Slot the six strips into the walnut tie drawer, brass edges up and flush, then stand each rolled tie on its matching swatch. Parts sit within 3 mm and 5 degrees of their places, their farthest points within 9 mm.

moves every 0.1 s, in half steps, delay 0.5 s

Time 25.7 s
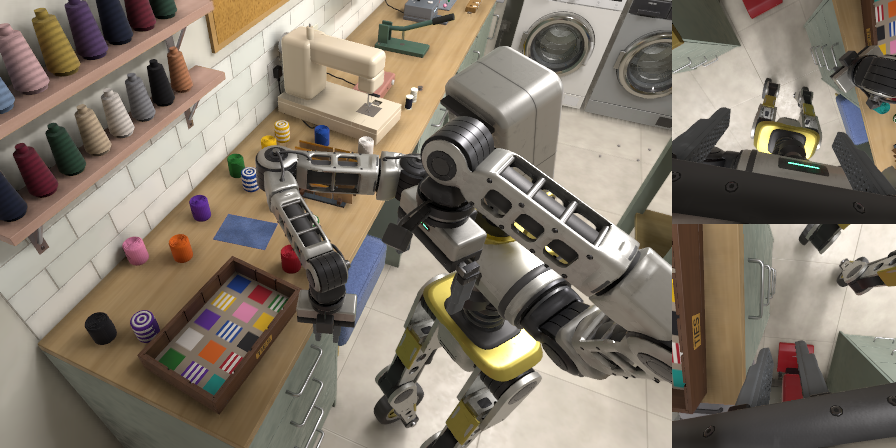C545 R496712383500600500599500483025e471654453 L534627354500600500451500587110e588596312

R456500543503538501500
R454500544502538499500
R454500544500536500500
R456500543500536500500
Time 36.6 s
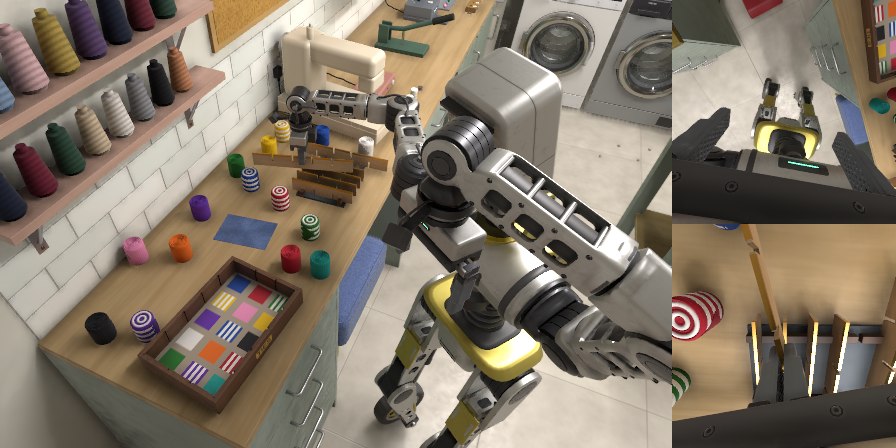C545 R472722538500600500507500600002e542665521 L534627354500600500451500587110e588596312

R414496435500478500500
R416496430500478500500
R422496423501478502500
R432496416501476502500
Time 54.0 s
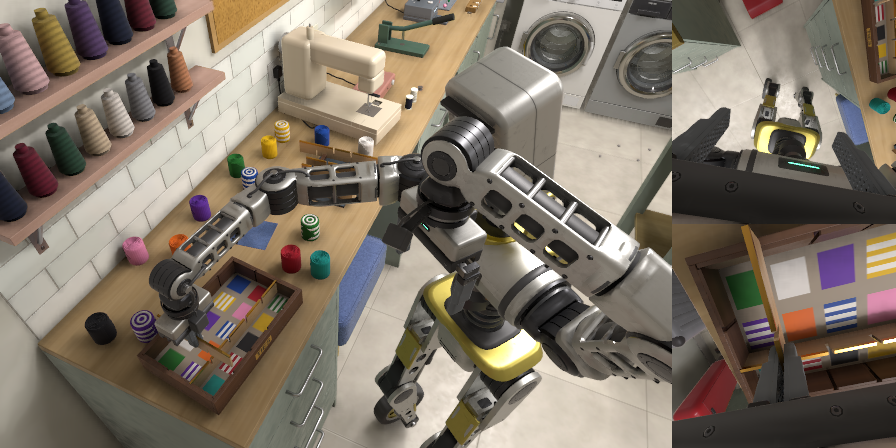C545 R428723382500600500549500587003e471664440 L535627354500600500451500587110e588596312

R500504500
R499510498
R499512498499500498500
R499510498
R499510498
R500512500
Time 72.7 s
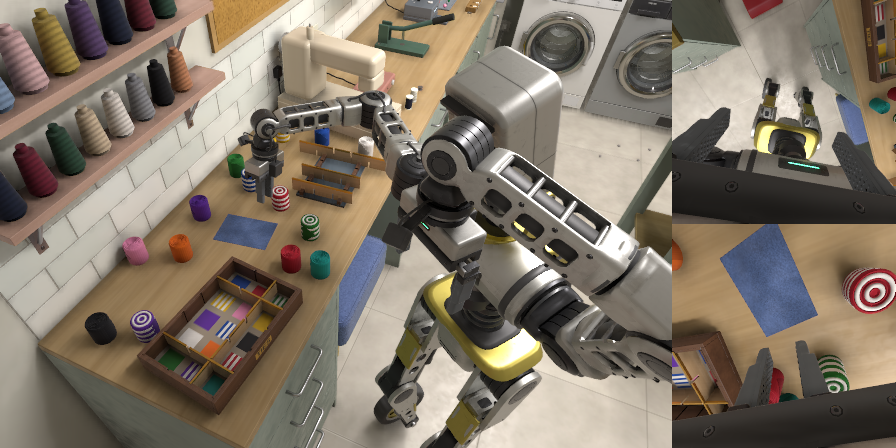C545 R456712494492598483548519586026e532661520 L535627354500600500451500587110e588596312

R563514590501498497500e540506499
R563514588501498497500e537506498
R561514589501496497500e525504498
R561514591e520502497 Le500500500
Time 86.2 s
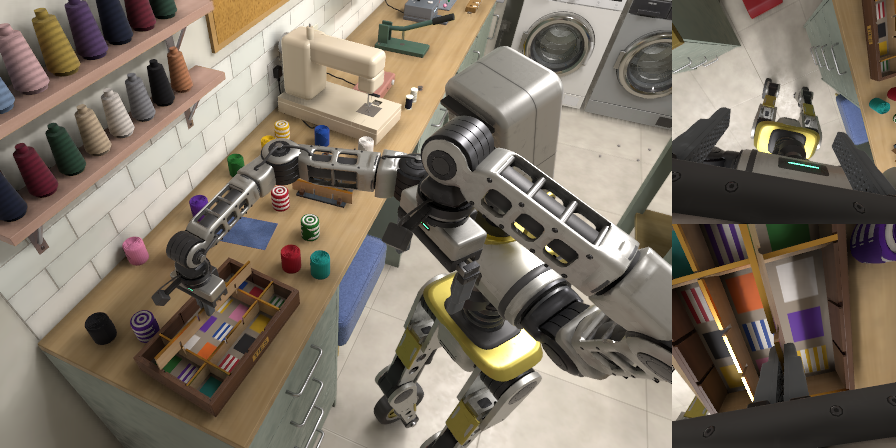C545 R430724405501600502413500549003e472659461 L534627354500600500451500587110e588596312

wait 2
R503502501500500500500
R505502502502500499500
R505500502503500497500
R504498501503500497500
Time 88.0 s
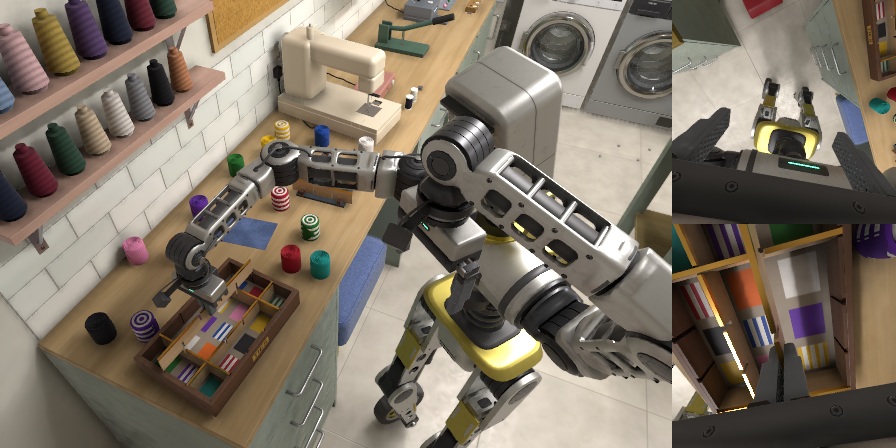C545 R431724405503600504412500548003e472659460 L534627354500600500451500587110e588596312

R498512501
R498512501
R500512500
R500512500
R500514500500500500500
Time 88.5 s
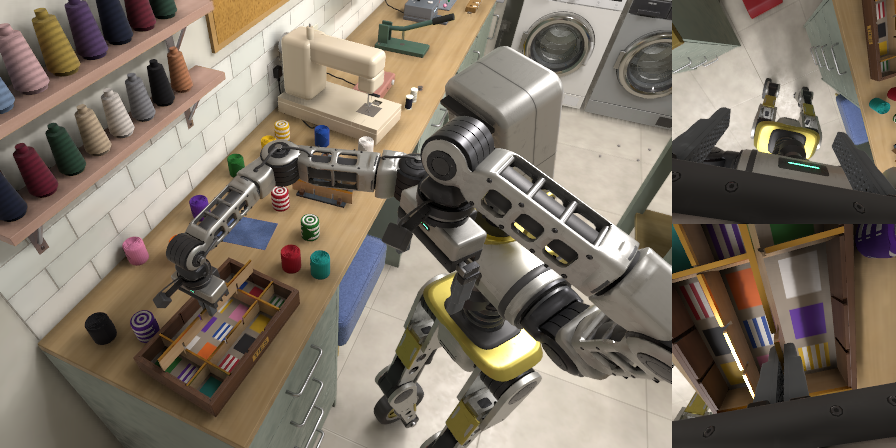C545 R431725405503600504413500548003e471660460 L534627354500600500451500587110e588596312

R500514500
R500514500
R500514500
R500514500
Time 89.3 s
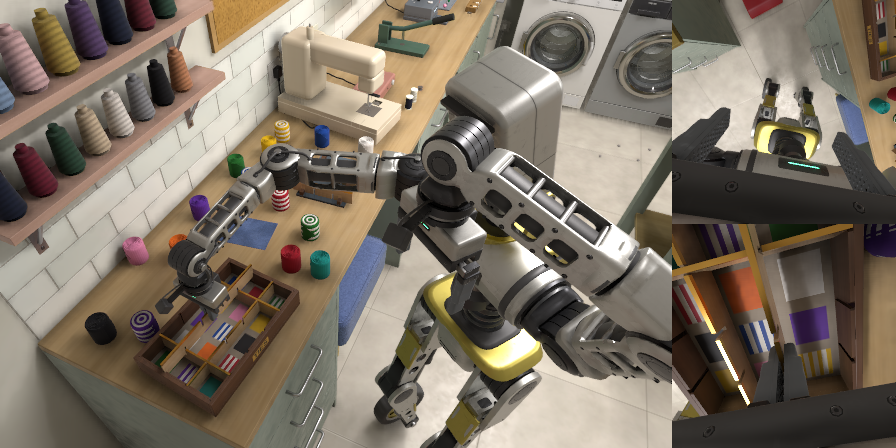C545 R431730405503600505412500548003e471662459 L535627354500600500451500587110e588596312

R500516500
R500516500
R500514500
R500514500
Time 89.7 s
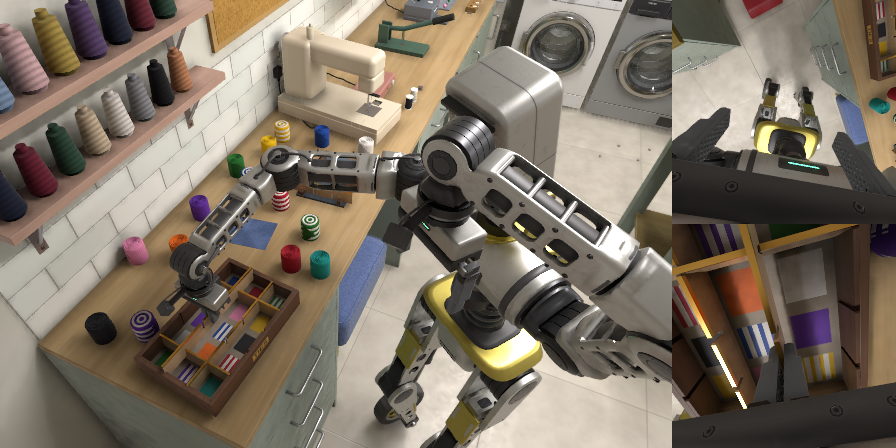C545 R431732405503600504412500548003e471663459 L535627354500600500451500587110e588596312

R500514500
R500514500
R500516500
R500514500
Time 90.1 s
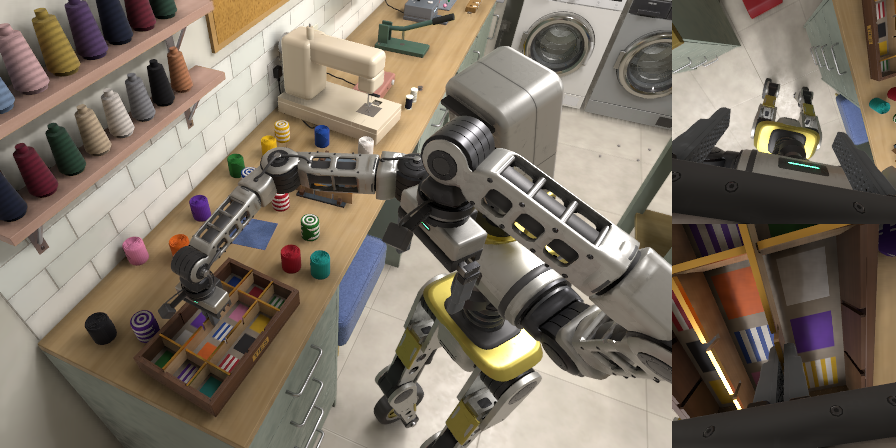C545 R431735405503600504412500548003e471664459 L535627354500600500451500587110e588596312

hold
R500514500
hold
hold
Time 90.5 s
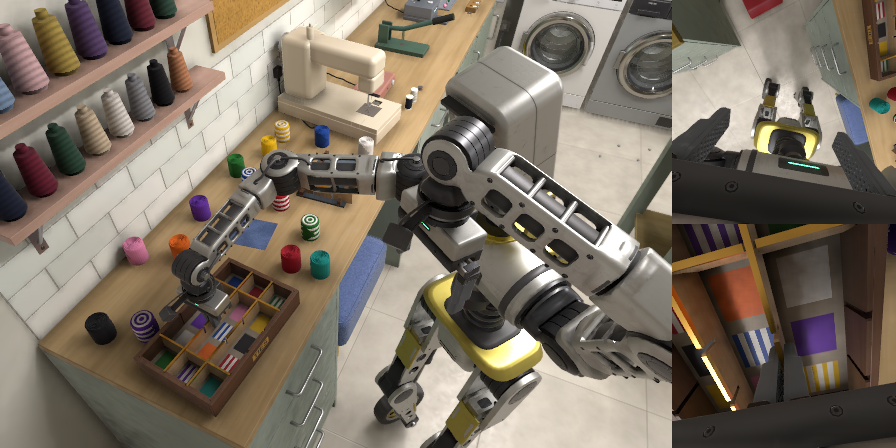C545 R431737405503600505413500548003e471665458 L535627354500600500451500587110e588596312

R500508500498500501523
R500502500
hold
R499496498
hold
R499498498500500500500
hold
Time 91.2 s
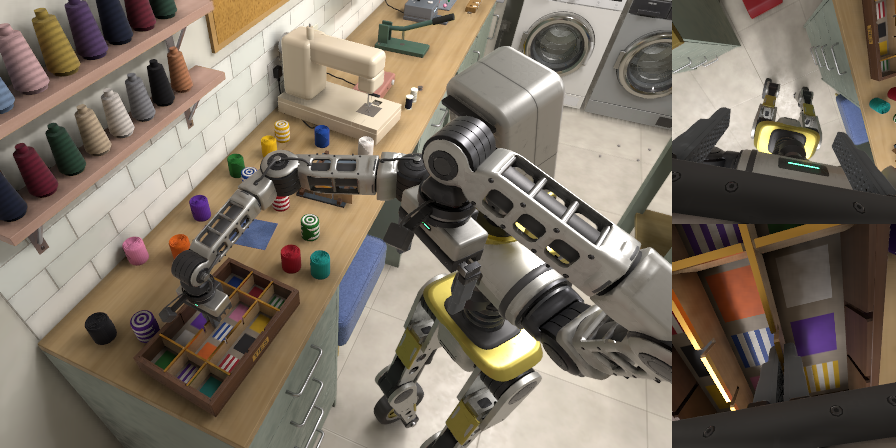C545 R431737405503600505412500548020e471665458 L535627354500600500451500587110e588596312

R500500500
hold
hold
R500484500
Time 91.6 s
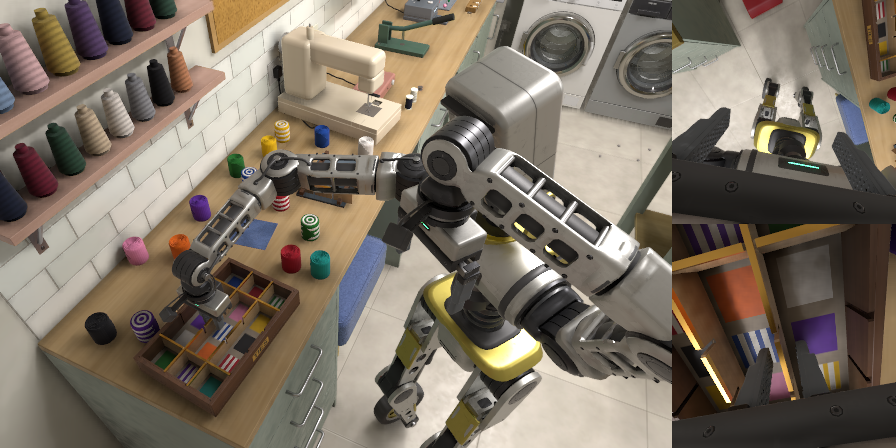C545 R431737405503600504412500548026e471665458 L535627354500600500451500587110e588596312

R500466500
R504454499497506499500
R512456504493514498500
R526472525490524497500
R539488552492532496500
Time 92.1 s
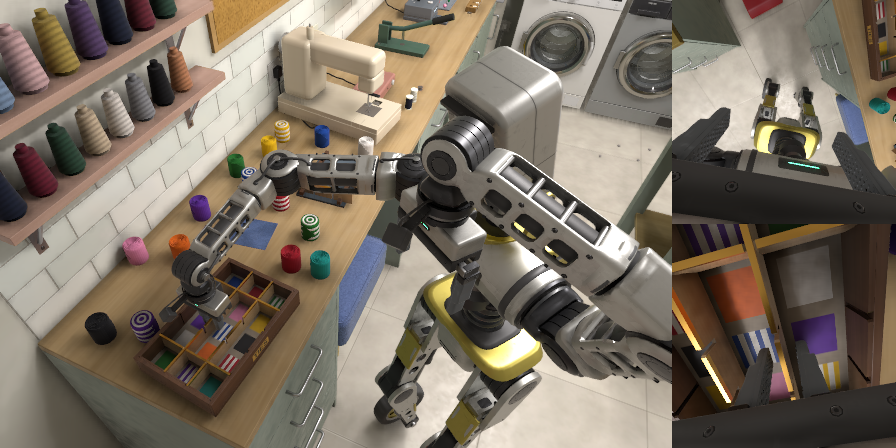C545 R431735405503600504413500548026e471664459 L534627354500600500451500587110e588596312

R549496574497534497500
R554496587499532498500e541488600
R556494595501530497500
R555492597502530499500
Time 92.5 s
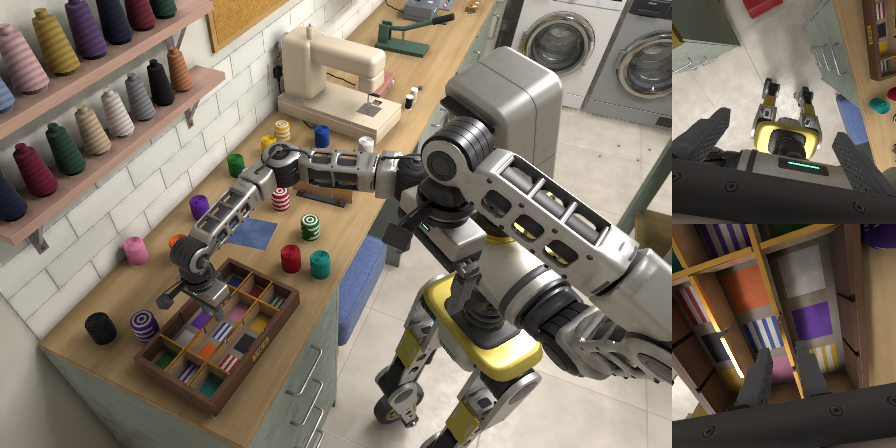C545 R435727408504600499420504560026e473661465 L534627354500600500451500587110e588596312

R555494597504528499500
R553492598504528499500
R553492598504528499500
R553492598506528498500
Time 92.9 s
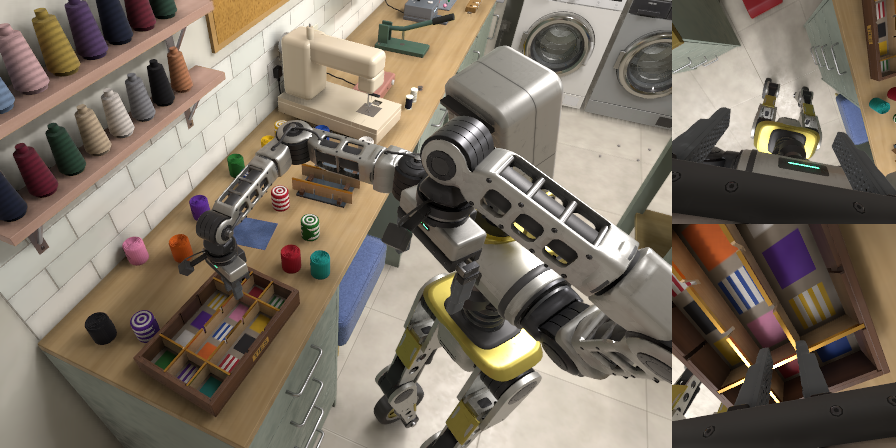C545 R445726425505600497434505575026e481659486 L535627354500600500451500587110e588595312

R553492596506526498500
R553492596504526499500
R553492598504528501500e603508545
R555492597504528501500e604510538
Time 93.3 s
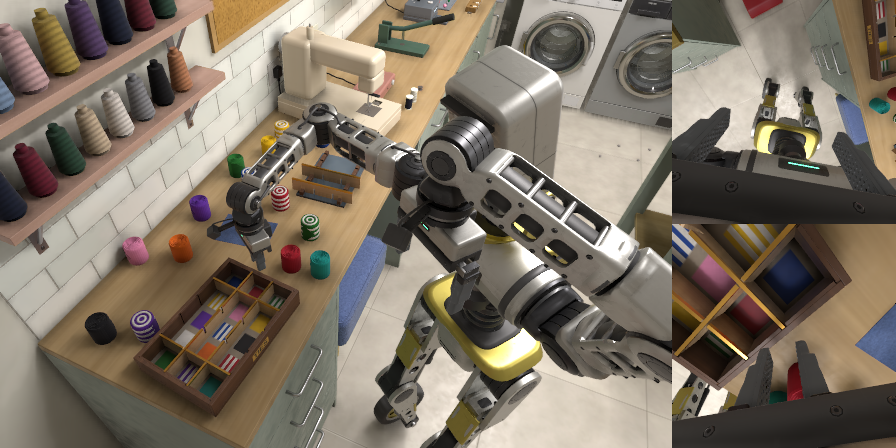C545 R457724446504600498452504588026e498659505 L534627354500600500451500587110e588595312

R555492595504528499500e604504529
R553494596504528499500e605504521
R551494599504528501500
R548492600504528501500
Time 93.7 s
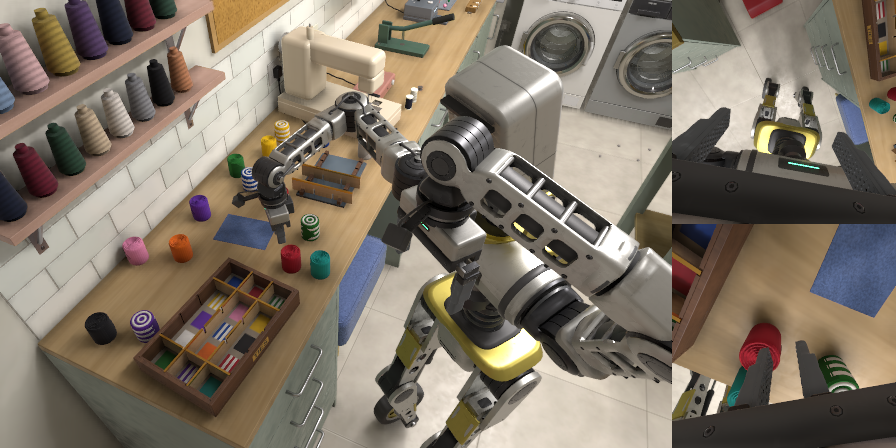C545 R471722470504600501474500597026e519660517 L534627354500600500451500587110e588596312

R540492602503528501500
R530494604503530501500e570506494
R516498607501532504500
R503500605499532504500
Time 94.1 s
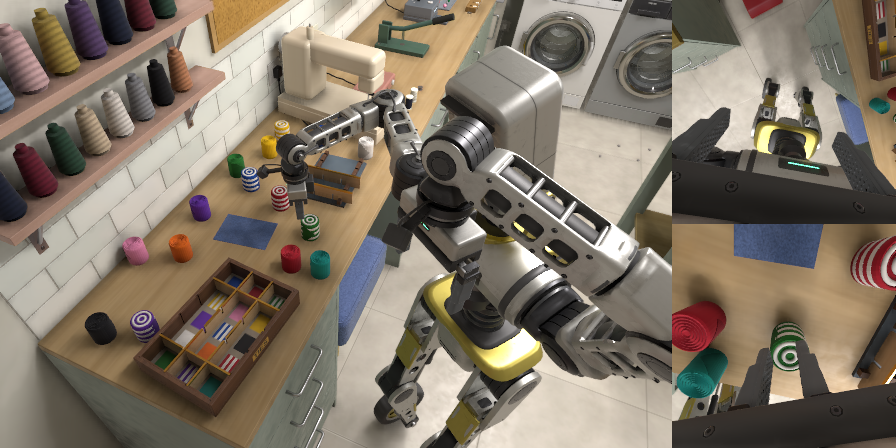C545 R481721489504600502493498600026e542661521 L534627354500600500451500587110e588595312

R488500593499528504500
R475504574498524505500e482510502
R478514546499516503500
R486522522
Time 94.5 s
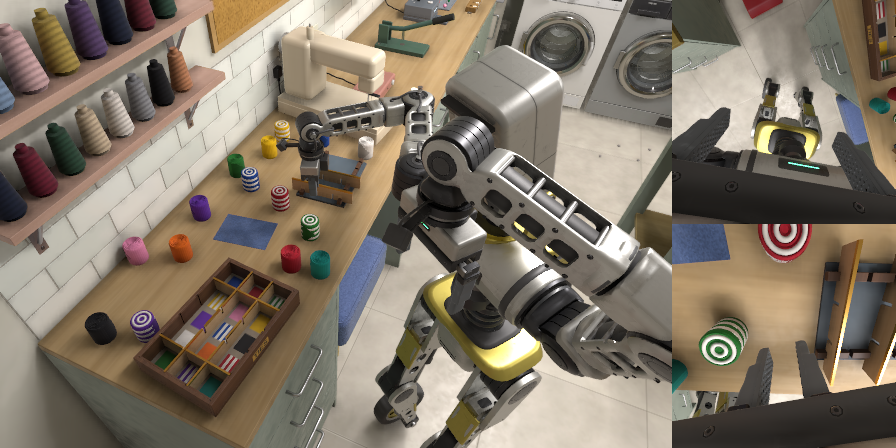C545 R488719515502600502519498598026e557661520 L535627354500600500451500587110e588595312

R494514506501502502500
R498504501
R500500500500500500500
R500500500
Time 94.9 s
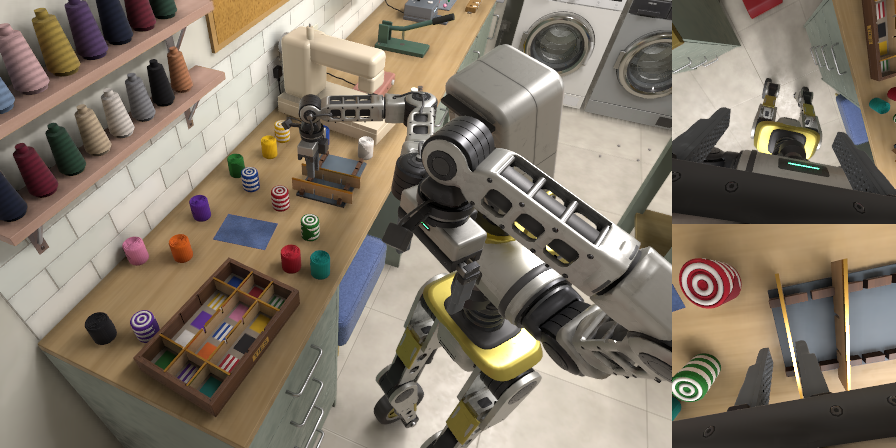C545 R484722529501600500534500594026e556663521 L534627354500600500451500587110e588595312

R502502499
R511508494
R522516490
R535526486
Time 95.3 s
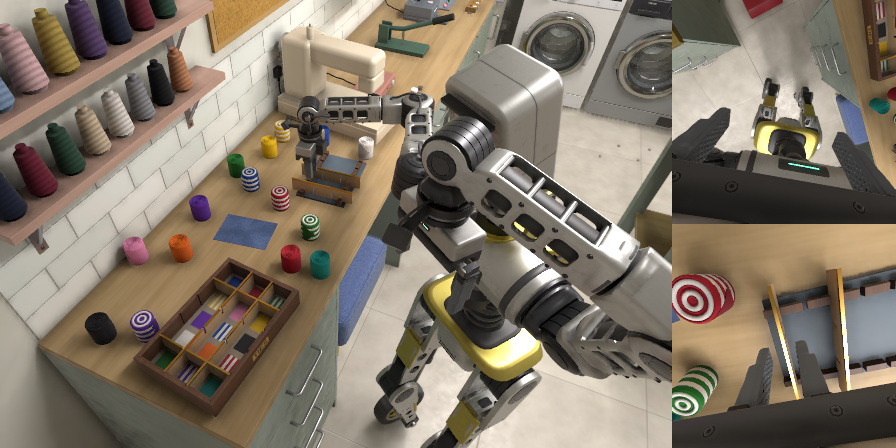C545 R484723529500600500534500594026e555663521 L535627354500600500451500587110e588595312

R541538484
R530546488e523516494
R514548493
R503542497
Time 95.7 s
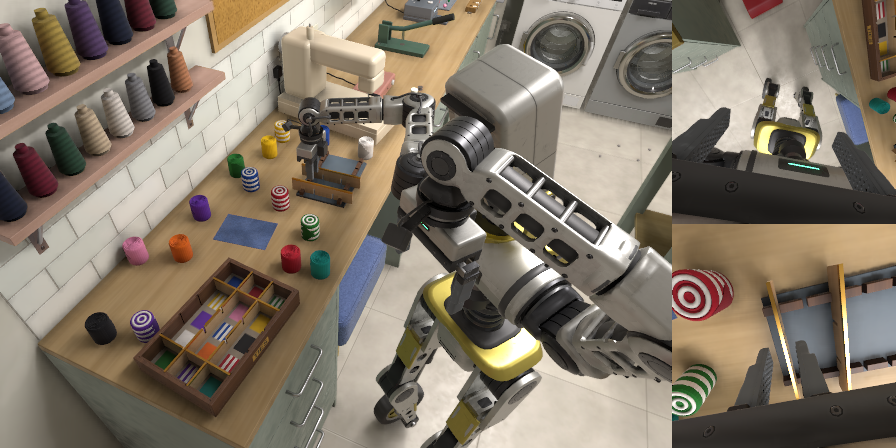C545 R486724528500600500534500594026e557663520 L534627354500600500451500587110e588595312

R502530499
R500516500
hold
R500500500
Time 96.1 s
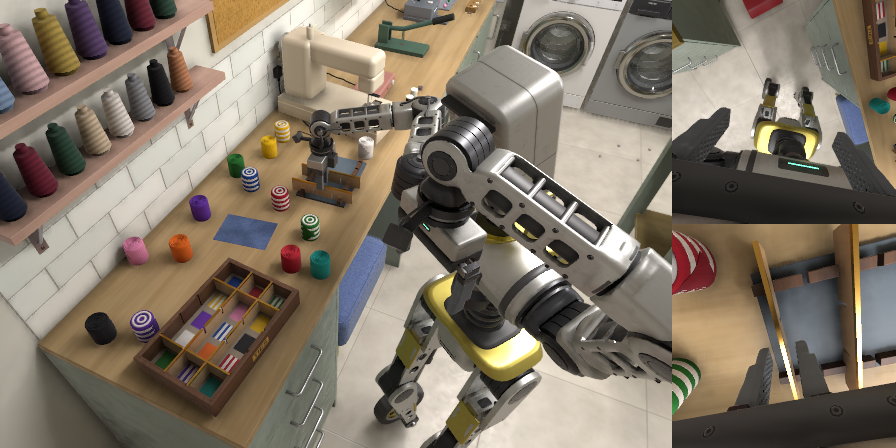C545 R493735525500600500534500594026e563665519 L534627354500600500451500587110e588596312

hold
R500500500500500500474
hold
hold
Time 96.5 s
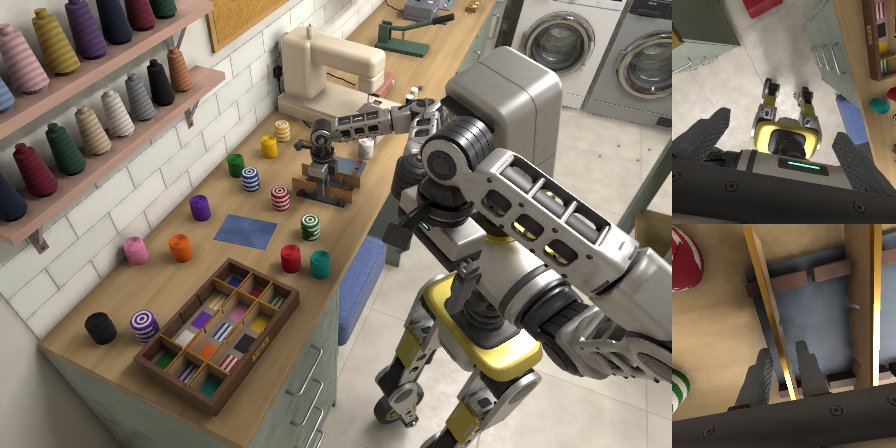C545 R492738525500600500534500594026e562666519 L534627354500600500451500587110e588596312

R500500500
hold
hold
R500488500
R500474500
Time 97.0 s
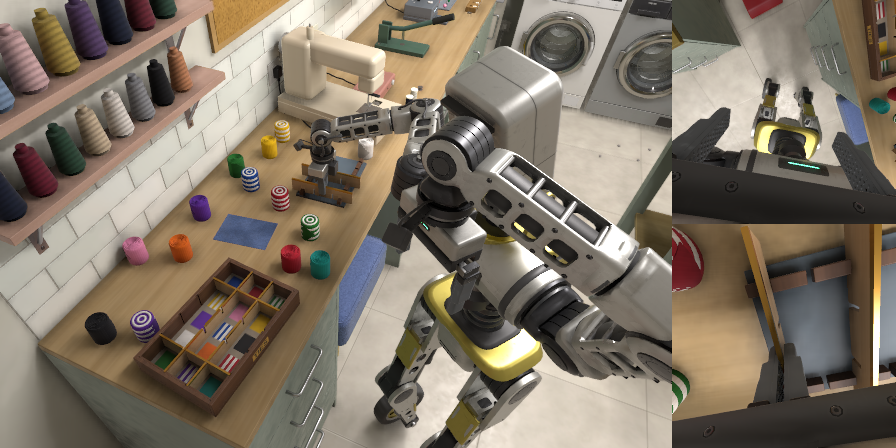C545 R493738525500600500534500594003e562666519 L534627354500600500451500587110e588596312

R500462500
R500456500e504494499
R500462500
R500472500
hold
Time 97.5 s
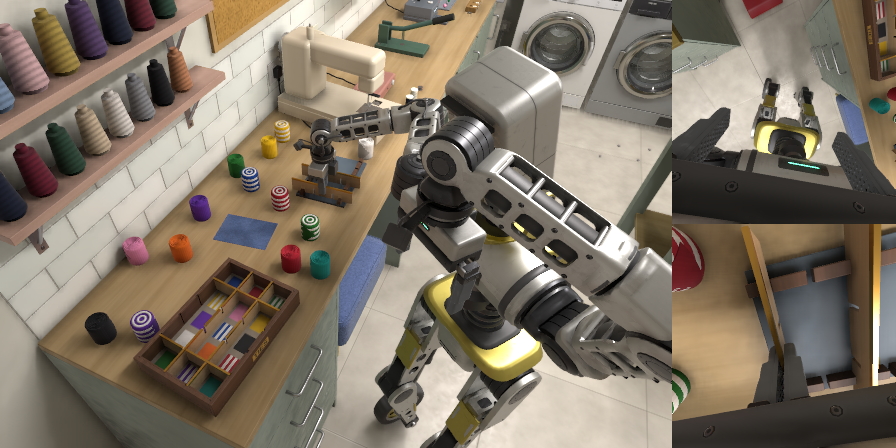C545 R492736525500600500534500594003e563665519 L534627354500600500451500587110e588596312

R500496500
L500500500
hold
R500498500
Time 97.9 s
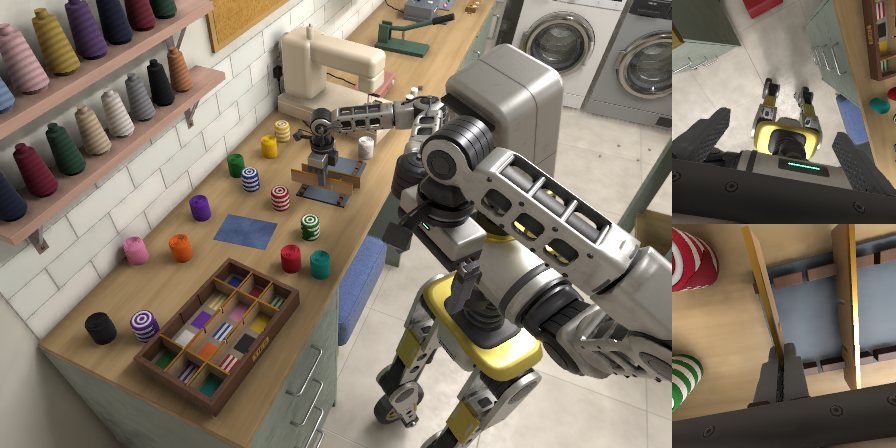C545 R492728525500600500534500594003e564663519 L535627354500600500451500587110e588595312

R494486496
R485476488
R466476470500502500500
R446480453e446502510
R430480440500502500500e427502511
R420478430500504500500e416498508
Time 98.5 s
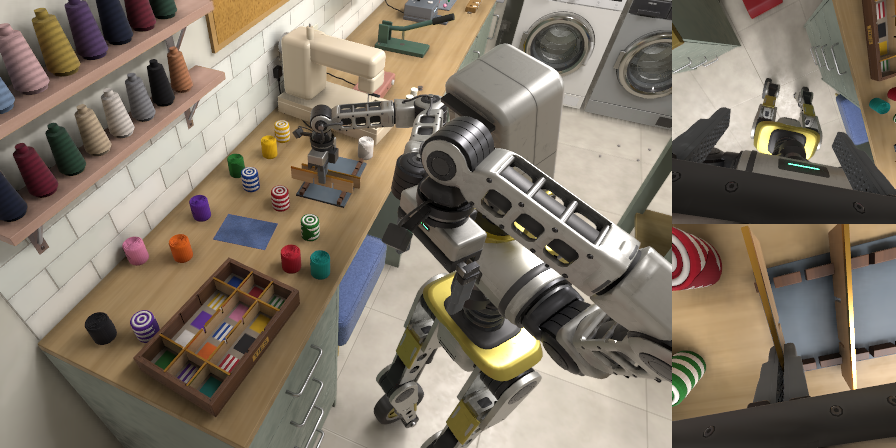C545 R492726525500600500534500594003e563663519 L534627354500600500451500587110e588595312

R418476429e408494503
R418476429500502500500e408498496
R418476429500504500500e403494489
R420478429e405492483
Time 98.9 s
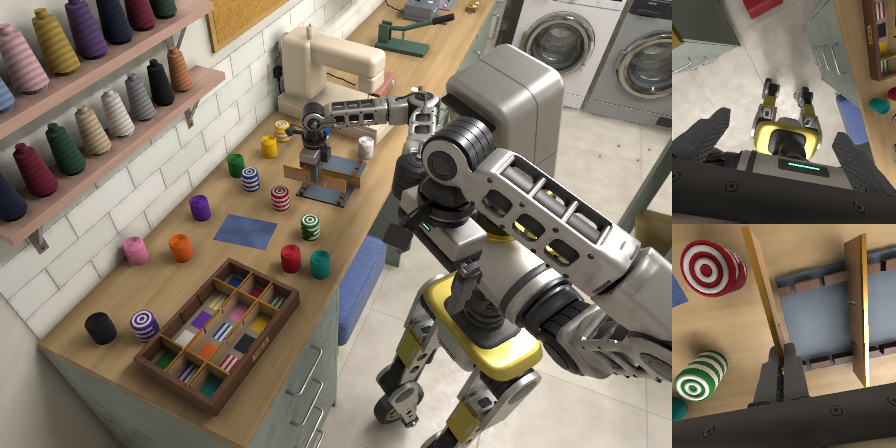C545 R483721517500600500535500594003e553662521 L535627354500600500451500587110e588596312

R423480425500502500500e407494476
R424480421499504503500
R432484414
R440490409500504500500
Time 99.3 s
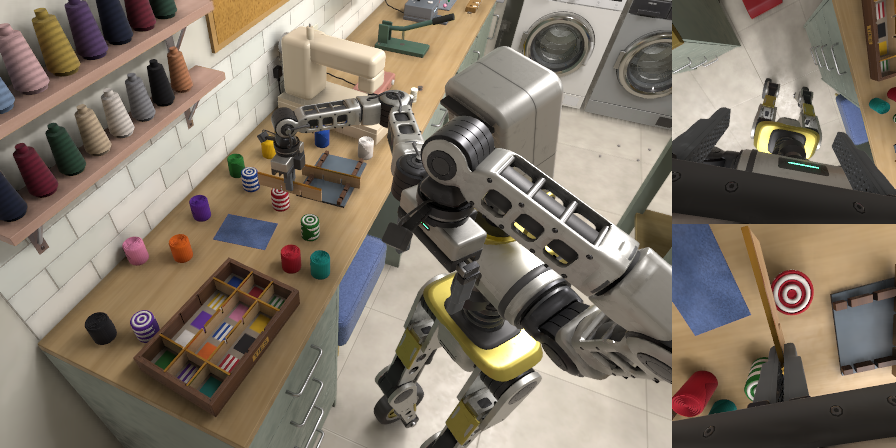C545 R463716500501600500538500593003e532661520 L535627354500600500451500587110e588596312

R449494403
R458498398501504502500
R470504396
R477508393498502501500e443494446
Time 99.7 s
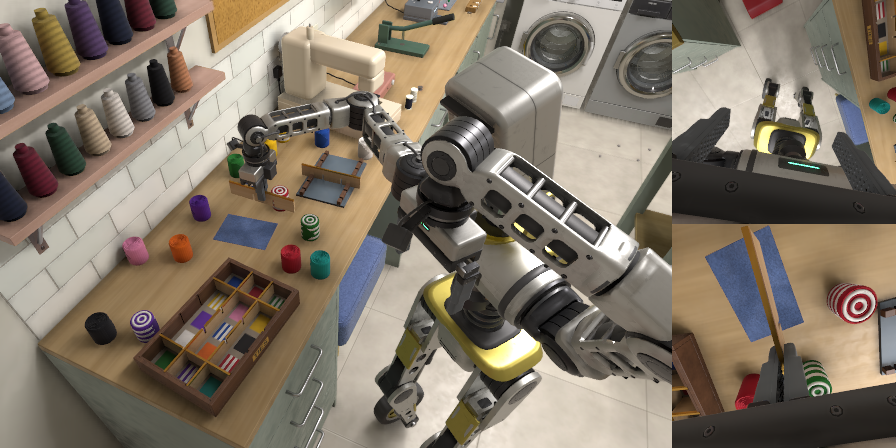C545 R447711483500600500540500592003e512659514 L534627354500600500451500587110e588596312

R486512393498504501500e446492443
R494514392e450494441
R496516391500502500500
R496516391500504500500
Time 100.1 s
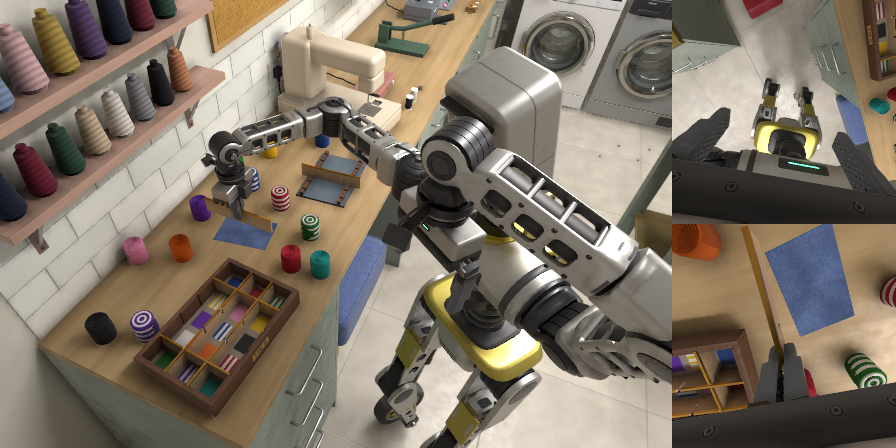C545 R437711461500600500542500591003e495659503 L534627354500600500451500587110e588596312

R498516391
R498516391498502501500
R496516391498502501500
R496516393500504500500
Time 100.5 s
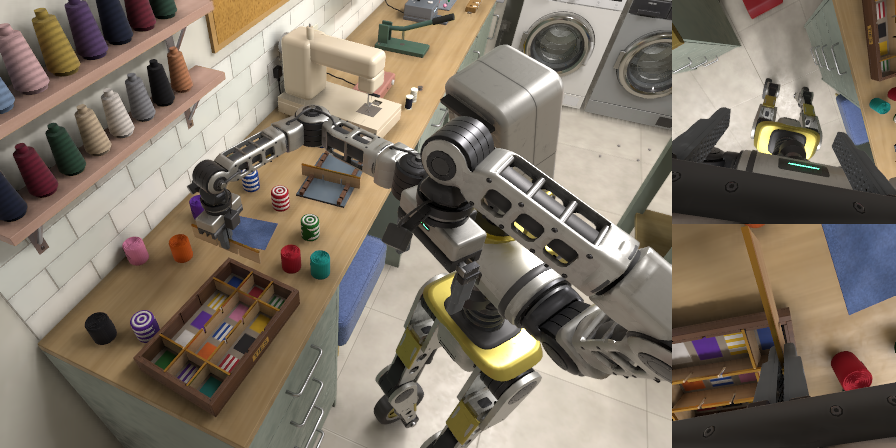C545 R435714437500600500544500590003e484657490 L535627354500600500451500587110e588595312

R499514405
R497514420499502503500
R499518448
R500524475
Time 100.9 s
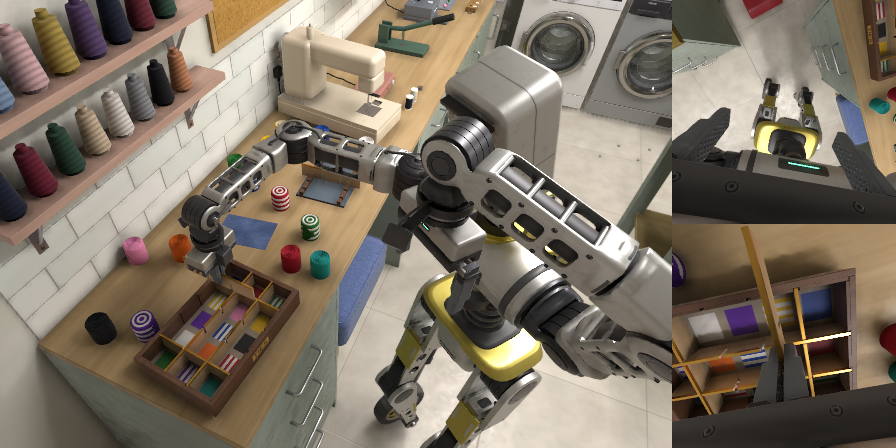C545 R434717416501600500546500589003e475659472 L535627354500600500451500587110e588595312

R499516492e499502492
R499506498e499494496
hold
hold
